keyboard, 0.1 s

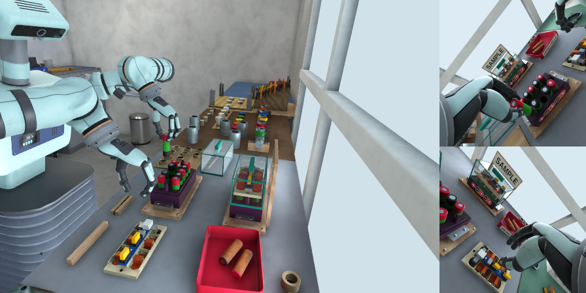R -160 291 454, 0 100 0, 98 0 -20, 26, tips 13 20 105, 20 58 105, 5 58 105. L -144 260 687, -1 100 0, -95 -1 32, 13, tips 12 -26 104, 20 -51 106, 5 -52 105. Base. Camera 426, 2 38 92, 100 -5 0

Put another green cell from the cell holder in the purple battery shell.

R> x1 L> d3 f2 s10 q2 x13
